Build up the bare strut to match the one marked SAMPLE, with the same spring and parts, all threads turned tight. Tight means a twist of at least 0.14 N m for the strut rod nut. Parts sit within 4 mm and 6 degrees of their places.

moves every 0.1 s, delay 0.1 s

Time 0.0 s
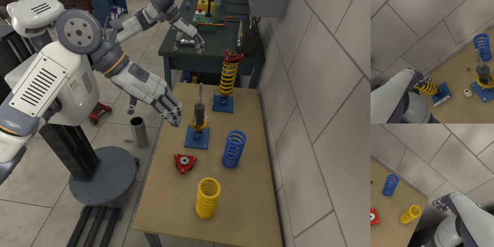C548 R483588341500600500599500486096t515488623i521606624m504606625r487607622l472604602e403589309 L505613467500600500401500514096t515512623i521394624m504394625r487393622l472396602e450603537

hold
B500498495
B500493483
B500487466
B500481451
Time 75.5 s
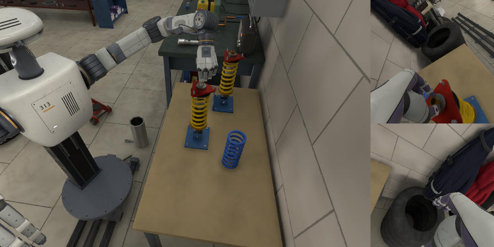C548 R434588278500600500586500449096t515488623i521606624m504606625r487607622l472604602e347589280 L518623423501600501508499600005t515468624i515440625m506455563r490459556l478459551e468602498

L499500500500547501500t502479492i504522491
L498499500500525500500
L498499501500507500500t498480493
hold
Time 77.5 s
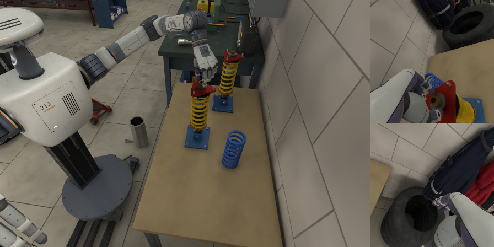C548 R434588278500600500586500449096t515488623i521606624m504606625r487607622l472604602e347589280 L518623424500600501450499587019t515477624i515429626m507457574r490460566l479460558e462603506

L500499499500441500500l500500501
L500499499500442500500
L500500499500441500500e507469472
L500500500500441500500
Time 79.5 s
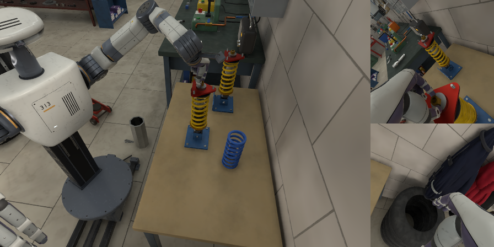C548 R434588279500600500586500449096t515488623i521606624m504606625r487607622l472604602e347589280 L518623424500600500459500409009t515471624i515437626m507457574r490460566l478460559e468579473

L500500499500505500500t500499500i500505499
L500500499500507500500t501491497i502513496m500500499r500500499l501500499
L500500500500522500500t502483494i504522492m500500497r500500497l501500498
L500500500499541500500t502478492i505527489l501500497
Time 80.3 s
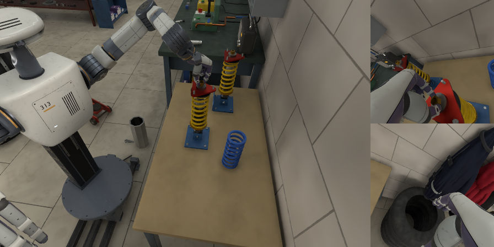C548 R434588279500600500586500449096t515488623i521606624m504606625r487607622l472604602e347589280 L519623424500600500410500456005t516468624i515440626m507456570r490460562l479460556e464583489

L499500499499557500500
L498500499499558500500i505525489m500500497r500499497l500499498
L499500500499557500500
L499500500500557500500m500500497l500499498e498521514
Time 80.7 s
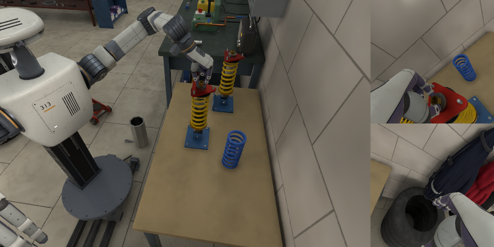C548 R434588279500600500586500449096t515488623i521606624m504606625r487607622l472604602e347589280 L519623424500600501404500529005t515467624i515440626m507456567r490460559l479460553e461595504

L498500500500556500500m500500497r500499499
L498500500500556501500
L499500500499556501500
L499500500499558501500m500499499r499499499l500499499e517497477
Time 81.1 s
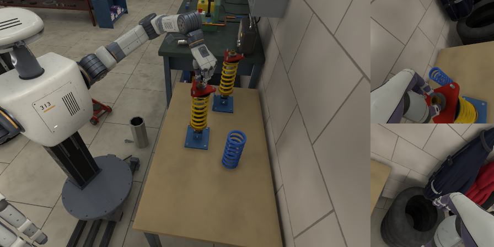C548 R434588278500600500586500449096t515488623i521606624m504606625r487607622l472604602e347589280 L519623424501600501448500586005t515468624i515440626m507456563r490459557l478459551e461602506

L499500500500557501500
L499500500500557501500
L499500501500557501500
L499500501500554501500e522493451
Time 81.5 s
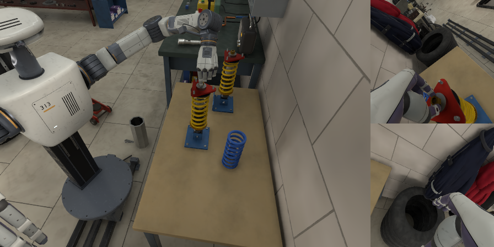C548 R434588278500600500586500449096t515488623i521606624m504606625r487607622l472604602e347589280 L519623423501600500521500598005t515468624i515440626m507455562r490458556l478458551e468601496

L499499501500537501500
hold
L499499501501503500500
hold
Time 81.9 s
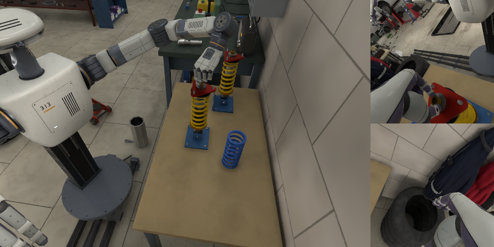C548 R434588278500600500586500449096t515488623i521606624m504606625r487607622l472604602e347589280 L519623423500600499566501575006t515468624i515440626m507455562r490458556l478458551e474599483

hold
Lt501489497i502513496
L499500501500498500500t500499500i500499500
Lt500502500i500498500
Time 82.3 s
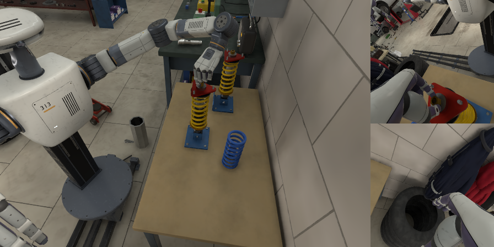C548 R434588278500600500586500449096t515488623i521606624m504606625r487607622l472604602e347589280 L518623423500600500566500575006t514469624i515440626m507455562r490458556l478458551e475599482

Lt500504500i499496500
L500500500500498499500t501509499i500490499m500500502r500501502l500501501
L500500500500495499500t501508500m500503504r500502506l501503503
L500500500500478500500t501503500i500495499m500500505r500501505l500501504
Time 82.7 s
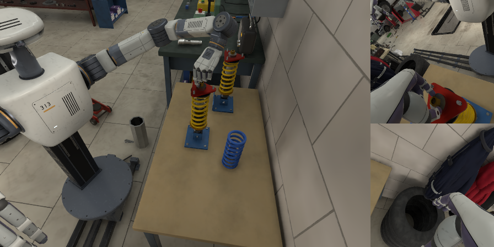C548 R434588279500600500586500449096t515488623i521606624m504606625r487607622l472604602e347589280 L518623423500600500564500577017t515475624i515432626m507455564r490459557l478459551e474599483

L500499501500458500500i500499500m499500506l500501503e484504538
L500499501500445500500t500499500m499500506r500500502l501501505
L499499501499441500500m500500506r500500502e474505546
L499500500499442500500i500501500m500500502r500500502l501500504
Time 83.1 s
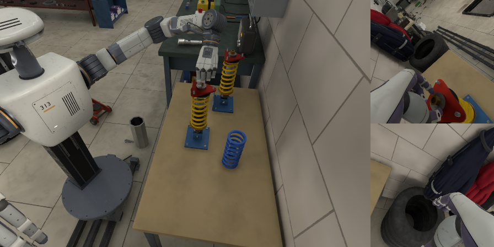C548 R434588279500600500586500449096t515488623i521606624m504606625r487607622l472604602e347589280 L518623424500600501516499599019t515477624i515429625m506457571r490460562l479461557e469600494

L500500499499441499500m500500502r500500502l500500502
L500500499499441499500r500500502
L500500499499441499500r500500502e488493511
L500499499500442499500
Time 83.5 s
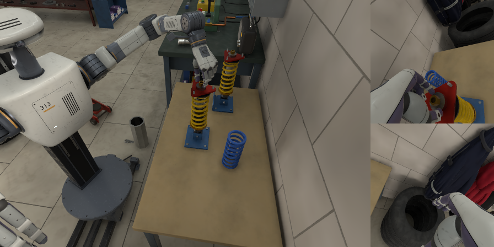C548 R434588279500600500586500449096t515488623i521606624m504606625r487607622l472604602e347589280 L518623424500600500443499582019t515477624i515429625m506457574r490460565l478461560e461602506

L500499499500442500500
L500500499500441500500e503472481
L500500499500441500500
L500500500501441500500e507463463
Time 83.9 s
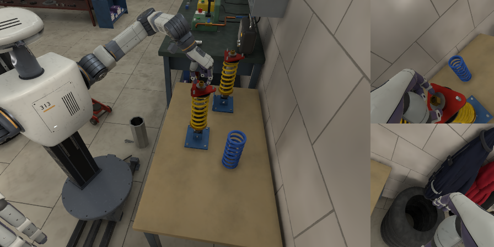C548 R434588279500600500586500449096t515488623i521606624m504606625r487607622l472604602e347589280 L518623424499600500402500519019t515477624i515429625m506457574r490460566l478461560e460595504

L500500500501442500500
L501500500501441500500e509468450
L500500499501444500500
L500500499501462500500
